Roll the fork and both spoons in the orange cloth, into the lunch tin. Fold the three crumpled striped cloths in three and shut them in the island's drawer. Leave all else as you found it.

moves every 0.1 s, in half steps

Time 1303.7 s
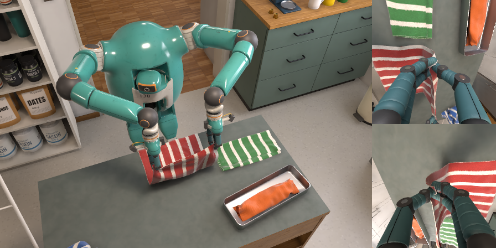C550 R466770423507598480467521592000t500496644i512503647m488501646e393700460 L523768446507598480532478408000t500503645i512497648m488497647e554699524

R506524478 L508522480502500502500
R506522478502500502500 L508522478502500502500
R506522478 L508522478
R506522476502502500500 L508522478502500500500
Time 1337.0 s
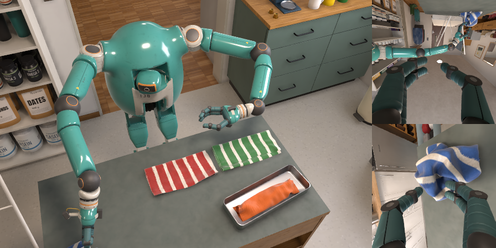C550 R410785352492577436473560576044t500469646i512530647m488530646e386722456 L513753468406500466534500406026t500522645i512479646m488479646e580738560

R499542482
R498542480
R497536482
R499526484
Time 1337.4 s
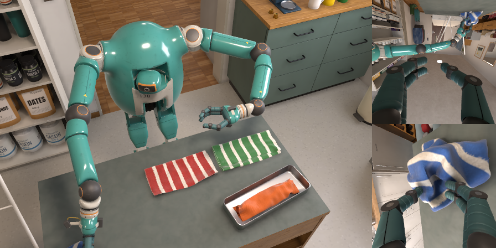C550 R409795347492577436473560575044t500469646i512530647m488530646e397737456 L513753467406500466534500406026t500522645i512479646m488479646e580738560

R500520488e572564515
R498516498e556548514 L500500500
R496508501e522520508
Re504502501
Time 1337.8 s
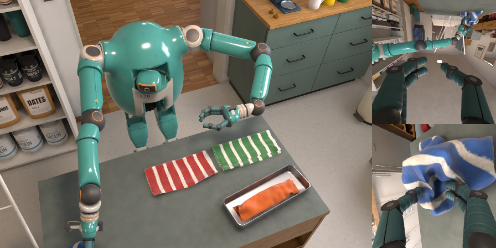C550 R409797347492576436473560575044t500469646i512530647m488530646e404743458 L513753467406500466534500406026t500522645i512479646m488479646e580738560

hold
hold
hold
hold
